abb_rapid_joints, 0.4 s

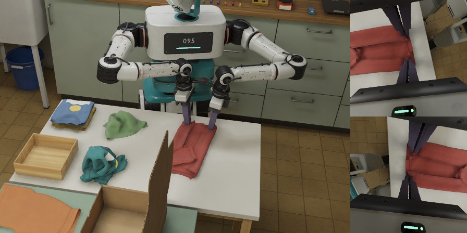R joints 92 20 -99 128 81 -77 44, 288 -13 17, 5 11 -99, 90 -43 0, 4. L joints 82 36 -89 123 86 -84 -29, 334 81 16, -5 -11 -99, -91 42 0, 3. Torso joints 284. Base. Camera 1820 -330 1184, -79 14 -59, 14 99 3
T_ROB_R: MoveAbsJ [92.3,20.4,-99.4,128.2,81.4,-76.7,44.0], vmax, fine, tool0;
T_ROB_R: g_MoveTo 3.8;
T_ROB_L: MoveAbsJ [82.0,36.1,-88.7,122.7,86.1,-84.4,-28.8], vmax, fine, tool0;
T_ROB_L: g_MoveTo 3.3;
Set_torso [283.7];
Set_base [0.0,0.0,0.0];

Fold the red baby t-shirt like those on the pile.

T_ROB_R: MoveAbsJ [93.2,23.8,-96.2,127.0,87.6,-76.8,38.7], vmax, fine, tool0;
T_ROB_R: g_MoveTo 3.6;
T_ROB_L: MoveAbsJ [84.0,34.5,-86.7,118.6,92.0,-87.6,-31.4], vmax, fine, tool0;
T_ROB_L: g_MoveTo 0.0;
Set_base [0.0,-0.1,0.0];
